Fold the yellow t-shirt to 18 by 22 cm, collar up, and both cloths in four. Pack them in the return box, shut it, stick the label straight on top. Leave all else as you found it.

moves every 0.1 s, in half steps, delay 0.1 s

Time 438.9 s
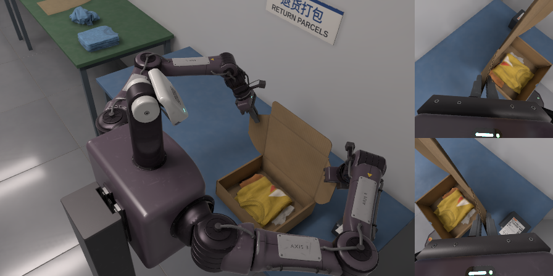C545 R617738444502585553600500495010e585678339 L559738519551585489480500402010e452670505

R484500502502524501500 L498498484501476498500e496498499
R484500502500524500500 L498498484501476498500
R486498500500524500500 L498496484500476500500
R484496502501524498500 L500496486500476500500
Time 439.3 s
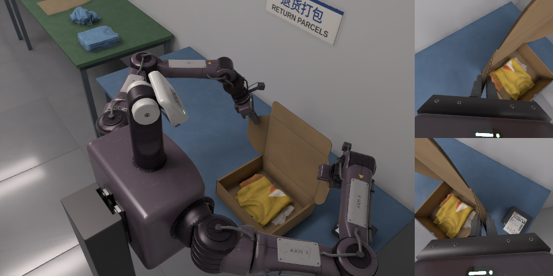C545 R615738444512585552597500477009e584681337 L559738517553585499498500400009e448670505

R484500502500524500500 L500498486500476500500
R485500504500522500500 L500498486500476500500
R485500504500520500500 L500498486500480500500
R488500504500516500500 L501498488500484500490
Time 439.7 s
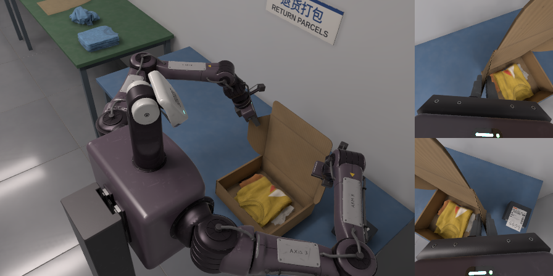C545 R613738445521584549592500460009e584681337 L559738514552585509517500401009e448670505

R491500503500512500500 L501498488500488500500
R492500502 L501498491500494500500
hold
hold
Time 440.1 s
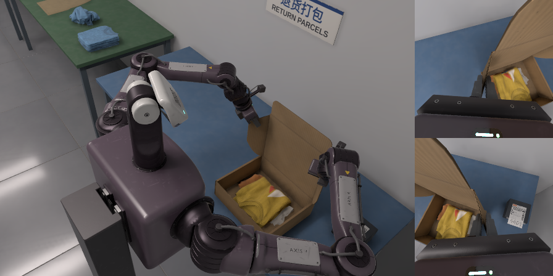C545 R611738445525584548588501453010e584682338 L559738513551585512524500403004e449671505

L497498501500498500506
R499498497498502499500
hold
R497498498
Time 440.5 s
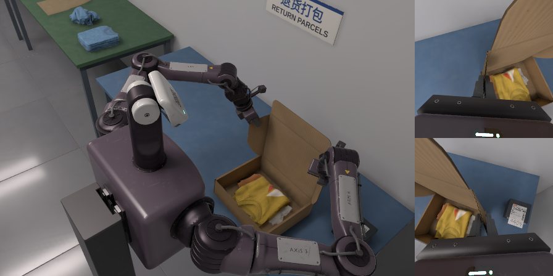C545 R611738445525585547588500453010e584682339 L559738513551585513524501403002e449670505

hold
hold
R497498498500500500500 L497498498500500500500
hold
R497498498500502500504 L498498496500498500500
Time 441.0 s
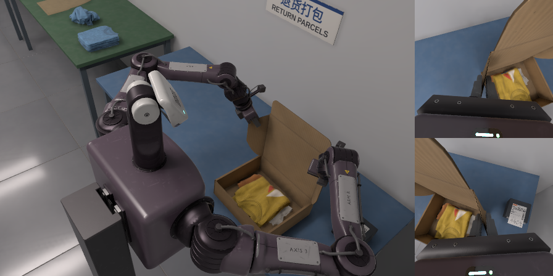C545 R611738445525585547588500453010e584682339 L559738514551585513524500403008e449671505

R497498498501506498500 L498498496501496498505
R492500497501510498500 L497498493501492498500
R489500498501514498500 L496500492501488498500
R488500499501518498503 L496500492502484497497
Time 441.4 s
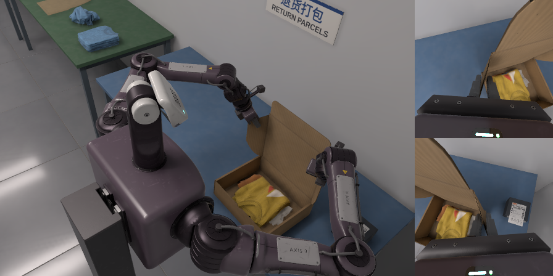C545 R610738445528584546586500448014e584682338 L558738513551585516529500404014e449671505

R484500502501520498497 L497500491501482496500
R486500503502522497500 L498500489501482496500
R488500504502522497500 L500500490502482497500
R487500505501522498500 L500500490501480498500
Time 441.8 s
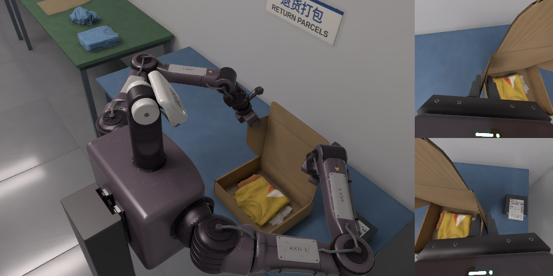C545 R608738445536583542577499436012e584683341 L558738512550583523541501409011e449672505

R487500505500522500500 L501500488498478499500
R488500507500522500500 L503500488498478499500
R491500506502522501503 L503500488500478500500
R491500506502520501500e499490533 L503500488500480500500
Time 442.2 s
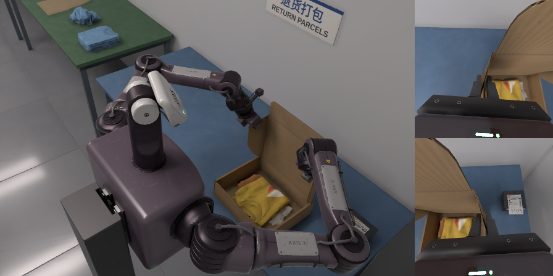C545 R606738446543583536565500424012e584683347 L558738510547583531556500417011e453672504

R491498506500518500500e497486537 L503500488500482500500e533492491
R492498504500516500500e498488532 L504500491500486500500e529494493
R493498503500512500503e498488525 L503498492500490500500
R494500501500506500497 L502498494500492500500
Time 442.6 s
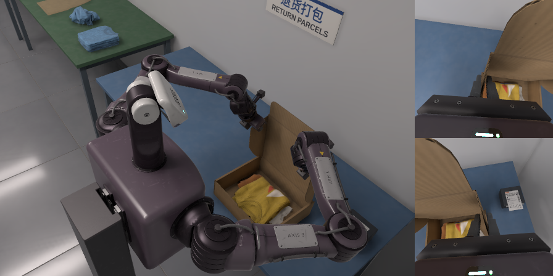C545 R605738448547583531555500416015e584681353 L559738508542583536565500424011e458671503

R496500499
hold
hold
hold
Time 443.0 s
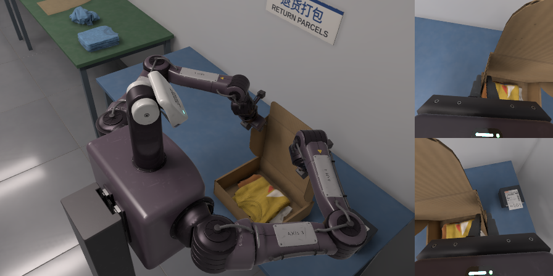C545 R605738448547583530553500415013e584680354 L560738508541583538567500426011e460671503

hold
R496500499500502500511 L501498496498500499513
R493500503 L503498492
R491500506500502500500e495492518 L504498491500498500500
R490500508500504500500e498484521 L506498487500496500500
R491498510500506500500e498488525 L507498486500496500500
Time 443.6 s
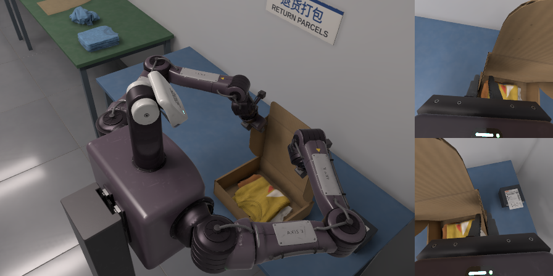C545 R604738449548583529552500415013e584679356 L560738507541583537568500426024e461671502

R489498509499506502500e497490527 L507498486500494500500
R487500513e497488527 L508498484
R487500513500504500500e495486528 L508498484501496498500
R487498513e495488525 L508498484501496498500
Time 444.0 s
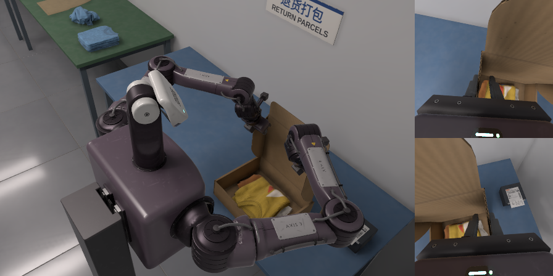C545 R602739451548583527549500413024e583676360 L562738504540583539570499429024e465671501

R487498513502504501500e495488525 L510500482498496499500
R487498513502504501500 L510498482
R488496511 L507498483500498500500
R489496509 L506498487
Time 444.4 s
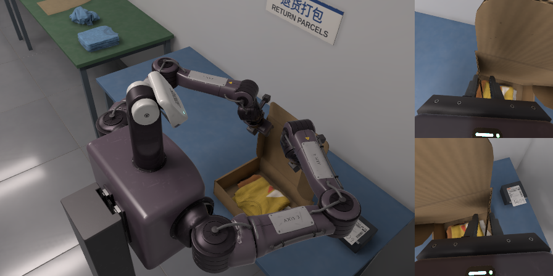C545 R600739454549583525546500411025e582673365 L564738502539583540572499431025e468671500

R491496506503500499500 L505498489
hold
L500498493
L499498494498500499500
